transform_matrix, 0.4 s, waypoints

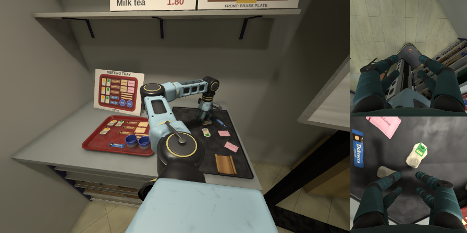R -43 -668 871, 0 2 -100, 65 76 1, 27, tips 19 -21 131, 19 22 131, -19 22 131, -19 -21 131. L 265 288 1070, 0 0 -100, 71 -70 0, 40, tips 19 28 131, 19 -28 131, -19 -28 131, -19 28 131. Base. Head -83 37. Camera 62 -88 1315, 10 -79 -60, -99 -12 0
right matrix: -0.762 0.647 0.002 -0.043 0.647 0.762 0.017 -0.668 0.009 0.015 -1.000 0.871; gripper: 0.027; thumb: 0.019 -0.021 0.131; index: 0.019 0.022 0.131; middle: -0.019 0.022 0.131; ring: -0.019 -0.021 0.131
left matrix: 0.699 0.715 0.001 0.265 0.715 -0.699 0.003 0.288 0.003 -0.001 -1.000 1.070; gripper: 0.040; thumb: 0.019 0.028 0.131; index: 0.019 -0.028 0.131; middle: -0.019 -0.028 0.131; ring: -0.019 0.028 0.131
base: 0.000 0.000 0.000
head: -1.450 0.643

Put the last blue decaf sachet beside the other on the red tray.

right matrix: -0.528 0.849 -0.001 -0.163 0.849 0.528 -0.002 -0.719 -0.001 -0.002 -1.000 0.848; gripper: 0.026; ring: -0.019 -0.022 0.131
left matrix: 0.699 0.715 0.002 0.264 0.715 -0.699 0.005 0.288 0.005 -0.002 -1.000 1.071; middle: -0.019 -0.028 0.132
